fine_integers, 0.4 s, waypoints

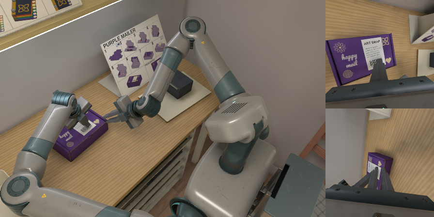R 598 -87 131, 70 11 -70, -71 0 -71, 13. L 672 -29 91, 10 -41 -91, -5 -91 40, 0. Base. Camera 10 509 1097, 33 -60 -73, -81 -57 10
59832,-8672,13129,-17650,16880,-6243,1328,67216,-2913,9088,27204,-346,1481,0,0,0,0

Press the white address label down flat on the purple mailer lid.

59858,-8683,13088,-17650,16884,-6245,1328,66618,-2888,7428,27200,-350,1415,0,4,7,0
